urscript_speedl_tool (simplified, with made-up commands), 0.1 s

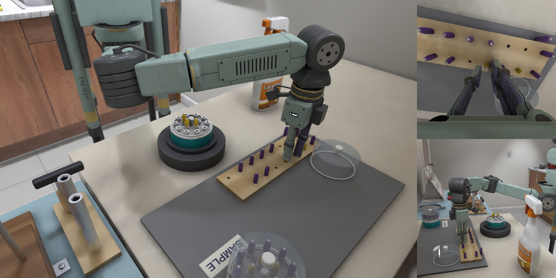R 206 400 498, 0 100 0, 64 0 77, 20. Base. Camera 456, 1 60 80, 100 -2 0

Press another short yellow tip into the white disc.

speedl(in_tool([0.000, 0.000, 0.008, 0.00, 0.00, 0.00]), a=5)
rq_move(212)
set_base([0.000, 0.000, 0.00])
